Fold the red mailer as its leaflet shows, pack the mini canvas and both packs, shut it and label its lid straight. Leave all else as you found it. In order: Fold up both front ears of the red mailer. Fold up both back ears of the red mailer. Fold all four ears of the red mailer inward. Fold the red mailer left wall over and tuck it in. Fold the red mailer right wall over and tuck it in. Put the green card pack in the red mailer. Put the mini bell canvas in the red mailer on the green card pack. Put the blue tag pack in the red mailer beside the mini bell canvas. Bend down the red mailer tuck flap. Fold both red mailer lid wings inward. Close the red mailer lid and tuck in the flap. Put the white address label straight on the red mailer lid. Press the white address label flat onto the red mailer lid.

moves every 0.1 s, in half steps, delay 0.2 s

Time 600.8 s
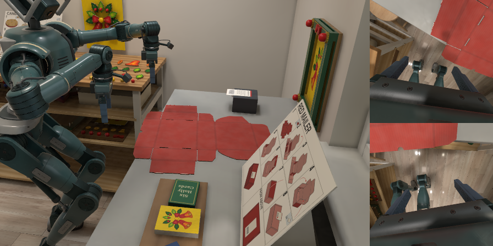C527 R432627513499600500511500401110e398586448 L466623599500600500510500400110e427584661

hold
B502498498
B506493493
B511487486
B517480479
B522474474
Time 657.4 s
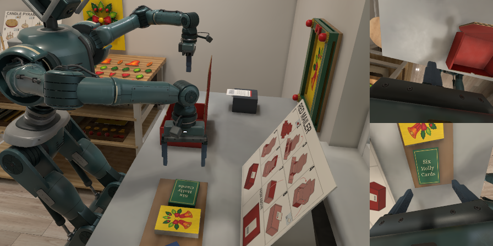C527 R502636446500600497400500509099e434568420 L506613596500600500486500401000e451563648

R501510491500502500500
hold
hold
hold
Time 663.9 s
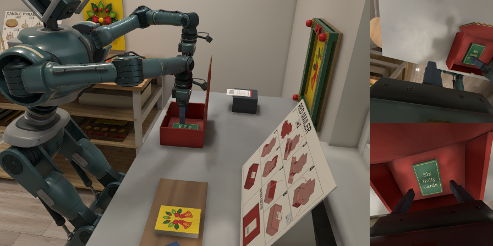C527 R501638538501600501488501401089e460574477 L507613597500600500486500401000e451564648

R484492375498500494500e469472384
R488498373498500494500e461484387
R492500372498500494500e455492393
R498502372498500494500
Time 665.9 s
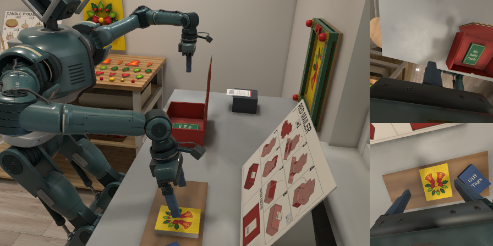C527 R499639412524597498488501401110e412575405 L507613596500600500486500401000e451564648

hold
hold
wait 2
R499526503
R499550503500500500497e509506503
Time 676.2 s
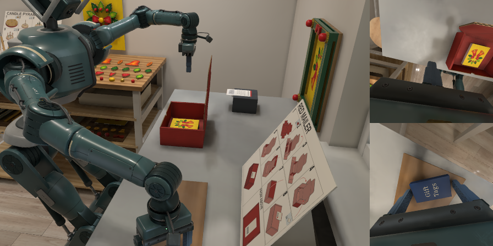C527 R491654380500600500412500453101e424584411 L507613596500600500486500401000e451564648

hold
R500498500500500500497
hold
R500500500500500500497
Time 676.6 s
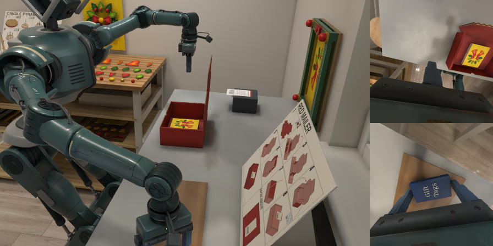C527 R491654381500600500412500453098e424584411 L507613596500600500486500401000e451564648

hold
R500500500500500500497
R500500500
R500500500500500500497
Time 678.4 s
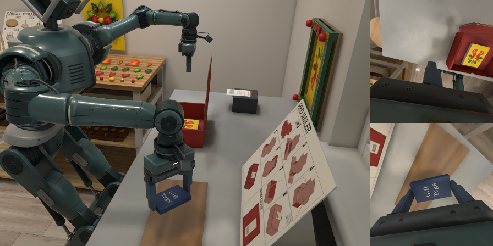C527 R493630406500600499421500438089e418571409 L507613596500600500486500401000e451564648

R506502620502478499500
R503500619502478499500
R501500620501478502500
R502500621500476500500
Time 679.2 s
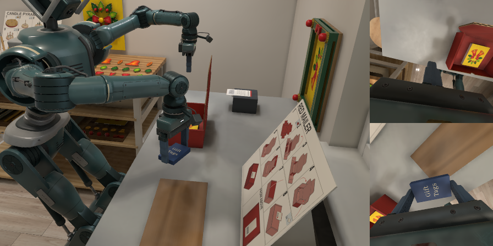C527 R494630457500600500446500416089e430567417 L507613596500600500486500401000e452564648

R501500620502478499500 L514464422501498502500e539464445
R501500620500478500500 L517464417e542466436
R503500619500478500500 L516468415501500504500
R505500618500478500500 L520476413501500510500
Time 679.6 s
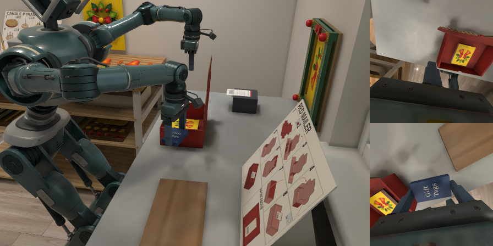C527 R494630483500600500461500408089e441565428 L509606582500600501487500401000e458558640

R505500618502478499500 L525484414501500516500
R509500619502480499500e540496592 L528490413502500518500
R513500618502484499500e537498600 L528494417502500520500
R517500616500488500500 L522496432501500516500
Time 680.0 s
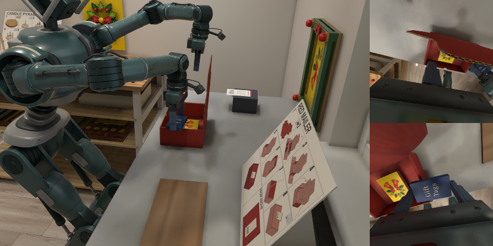C527 R495630508500600500476500403089e452566445 L514601563491600502487500401000e468554622

R520506613500490500500 L518498452502500512500
R522530600499490498500 L511498475500500506500
R524554579501492497500
R521568544
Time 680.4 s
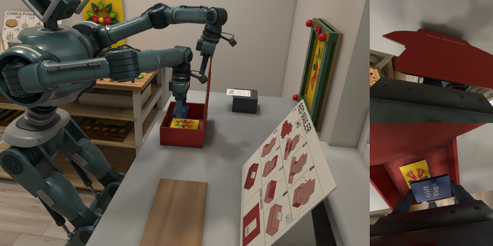C527 R499631532499600500485500401089e459567467 L518600550479598503487501401000e475555602

R513568513
R508552498
R503532497500500500515
R502516499
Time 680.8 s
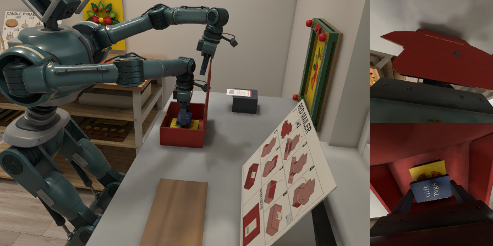C527 R502645540500600500487500401089e460576480 L518600550479598503487500401000e475555600

hold
R499500498
hold
hold
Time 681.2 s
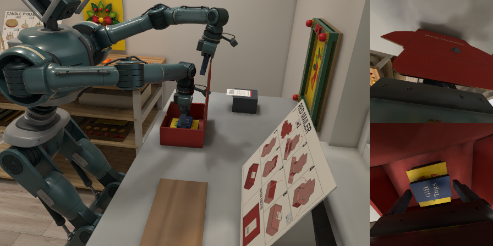C527 R503648540500600500487500401104e461578481 L518600550479598503487500401000e475555600

hold
R500458500
R498420492
R486410463
R471426430
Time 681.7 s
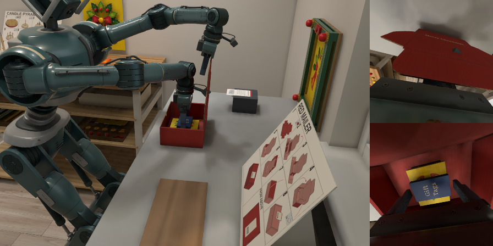C527 R503644540500600500487500401104e461577480 L519601550479598503487500401000e475555600

R460450404
R456470390503500501460 L500502500
R462480384508500499460e458480373 L504510499
R475478384516500499460 L506520498
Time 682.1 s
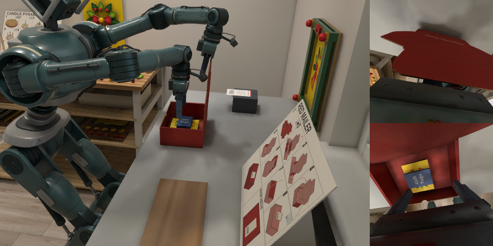C527 R497628527501600500487500401104e458566464 L518600550479598503487500401000e475555600

R496476390531500498460 L496522501
R519474397546498498460 L482518504
R540472409549492497460 L470514504499500492500e492490539
R557472429547486497460 L463516504499500484500e484484554
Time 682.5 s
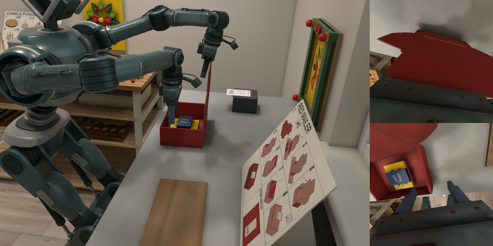C527 R492623504502599513488514402073e447565436 L519604550479598503487500401000e476557601

R573474459538474500460 L454530507497500478500e478490568
R584478485528464501460 L446544507498500473500e475498573
R577482504520464502464 L452562507498500467500e475504567
R561488507515470501500 L470580505496500461500e480510555
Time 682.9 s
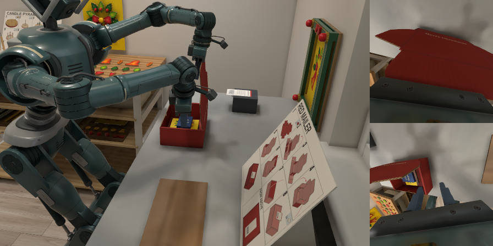C527 R503617488500589546498546411037e440574425 L511606551491600501487500401000e472554612

R539496504509482501500 L492592502495500459500
R516498505 L511584501496500457500
L531572498495500453500
R500498500499500498500 L547564495494500449500
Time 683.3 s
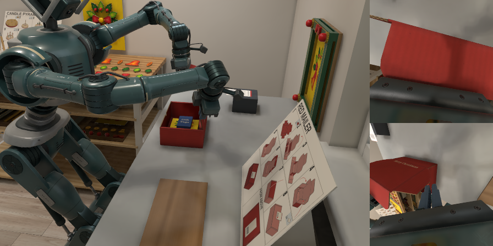C527 R516614489488582557516558420000e451577439 L505618552521598498488500401000e468555624

L520528498
L472482503499500503500
L458444507504500532500
L474426504509500552500
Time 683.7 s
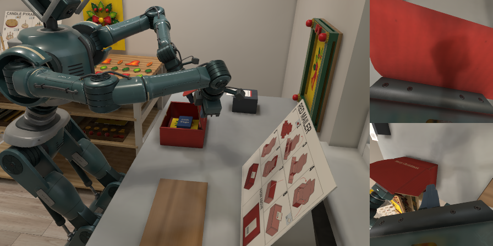C527 R517613489488582556517558420000e451577439 L510630551549587494487500401000e469560625

L477428501508502556500e501470477
L463442502505502549500e499476484
L474468536496502533500e485500526
R500500500 L504492577483502518500e466530576
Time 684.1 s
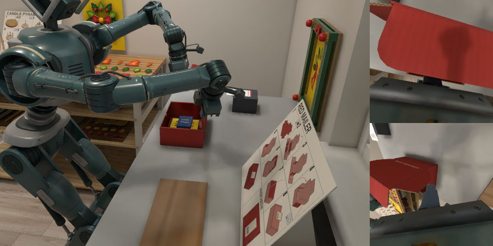C527 R517613489489582556517558420000e451577439 L504616552520598498487501401000e467554624

L528506605474500511500e451548600
L532508612473500509500e446548591
L532506610473500509500e445546577
L533506607473502509500e452542560
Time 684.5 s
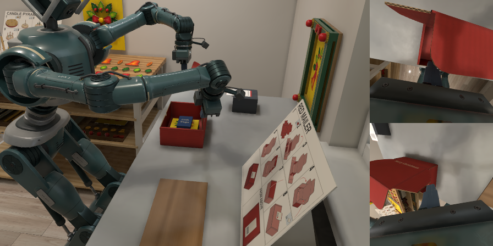C527 R517613489489582556517557420000e451577439 L503613566503599488487488402000e461558636

L541506586479510507500e478528528
L550504555485522505500
L556502522491530505500
L556502498494534502500
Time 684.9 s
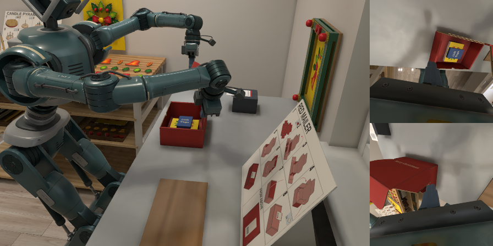C527 R516613489489582556517557420000e451577439 L510614587496595470485469406000e452567649

L554502485498536501500
L553500483498536501500
L548500485497530499500
L535500491499522498500
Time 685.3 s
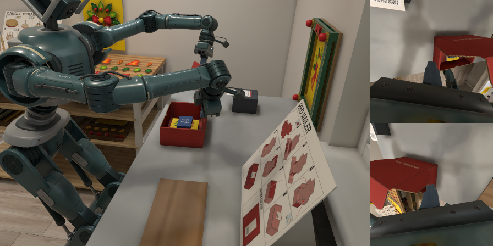C527 R516613489489582556517557420000e451577439 L522614589486593467465464414000e461567639

L520500496500512500500
hold
hold
L500500500
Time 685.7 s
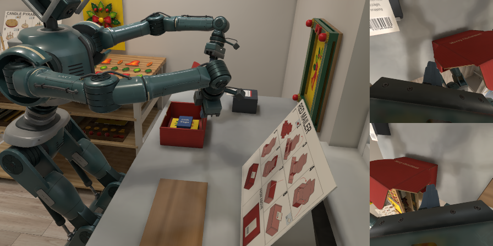C527 R517613489489582556517557420000e451577439 L529614587480593468451462422000e469568628

hold
R502500506 L502500493
R504500513 L501500485
R506500517 L501500483
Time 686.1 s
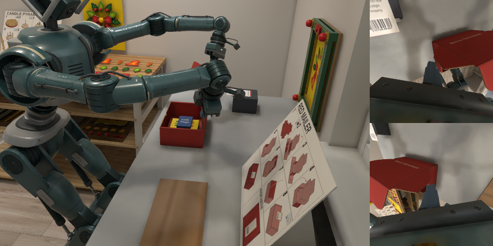C527 R517613489489582556517558420000e451577439 L529614587480593468451462422000e469568628

R502500514 L500500487
R495500510500510500500 L491500492501488504500
R484500507500522500500 L482502495504472511500e489492516
R473500509500538500500 L470500497507452521500e483490525
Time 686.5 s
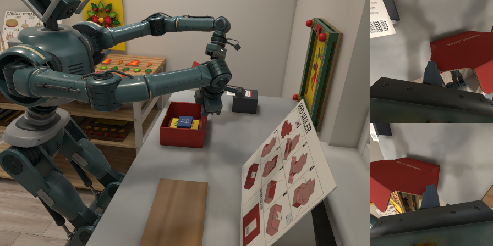C527 R517613492489582556516557420000e452577441 L530614583480593468452462421000e470568627

R467500515502548499500 L462500493509436527500e477492533
R463500523502538499500 L458500486511450532500
R464498533502518499500 L457500478507478535500
R471500541 L462500468504496537500
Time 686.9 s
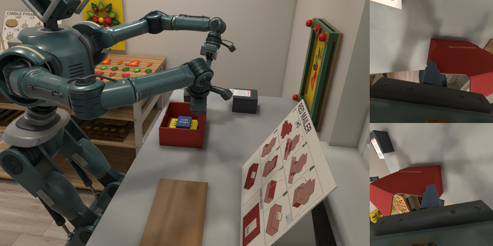C527 R512614494505582556492557418000e444576430 L523615584478591466490463408000e467567632

R478502543 L465502465504500537500
R485502543502498499500 L472502461504500537500
R491502543 L479502461503500535500
R497502541 L486502463503500528500
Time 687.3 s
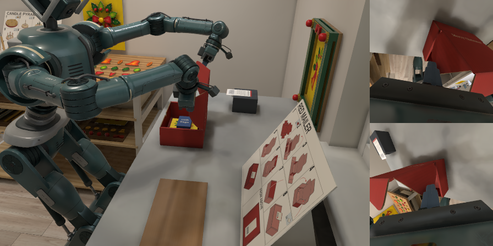C527 R506614501508582556489557418000e441575426 L515614578456584469503467406000e470567627

R502502537e518492522 L492502463502500520500
R504506526 L495514472507506508500
R502510512 L496532487515512495500
R489518506 L487540500512510479500e487484525
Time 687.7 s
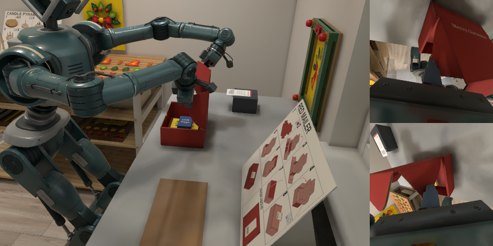C527 R505614509508582557490557419000e444575429 L513615570441576471509470405000e475570617

R474524504 L478536503503504463500
R468530504 L472536505496500457500
R468532506 L474538504494498456500
R472534505 L478540503494498456500
